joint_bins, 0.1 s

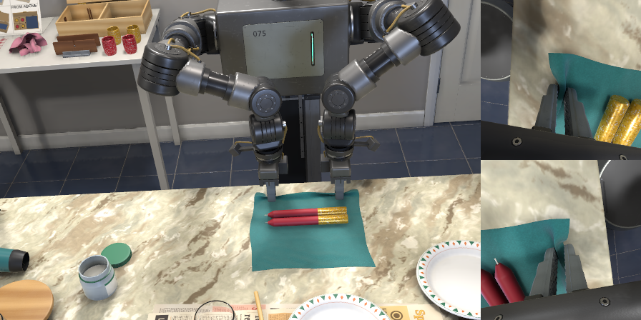R joints 106 6 -111 109 -67 9 103, 447 -50 13, 0 0 -100, -100 2 0, 11. L joints 115 11 -127 116 -51 9 99, 451 121 13, 0 0 -100, 100 -2 0, 11. Torso joints 719. Base. Camera 1592 17 987, -80 -9 -60, -4 99 -10

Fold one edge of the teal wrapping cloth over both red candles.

128 128 128 126 128 129 127 16 128 128 128 127 128 128 127 16 128 128 128 128
